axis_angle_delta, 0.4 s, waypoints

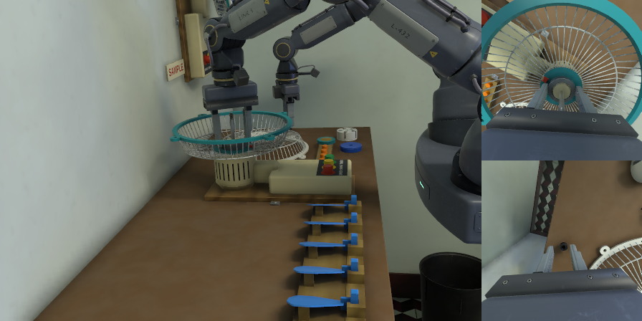R 509 -475 33, 0 0 -100, -36 93 0, 32. L 567 19 120, 0 1 -100, 90 44 1, 54. Base. Camera 311 1009 407, 23 -92 -31, -97 -21 -8

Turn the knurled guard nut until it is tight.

right position: 0.0 0.0 0.0
left position: -0.1 -0.2 0.0; rotation: -0.01 0.01 -1.00 40.8; gripper: 4.7
base: 0.0 0.0 0.0
